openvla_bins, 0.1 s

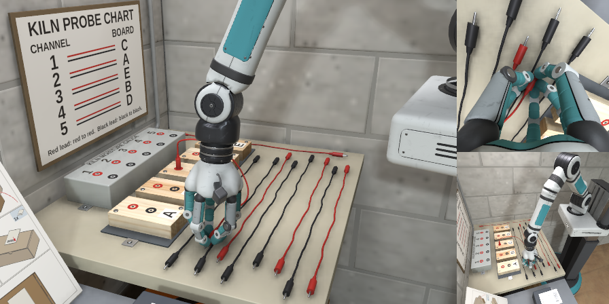R -32 156 817, -7 96 26, -67 -24 70, 8, tips 0 -11 144, 18 -7 145, 6 9 145, -6 13 146, -12 -7 146. Base. Camera 468, 0 -93 -38

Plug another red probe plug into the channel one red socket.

128 124 127 130 129 126 0 128 128 128 128 128 128 128 128 128 128 128 128 128 128 128 128 128 128
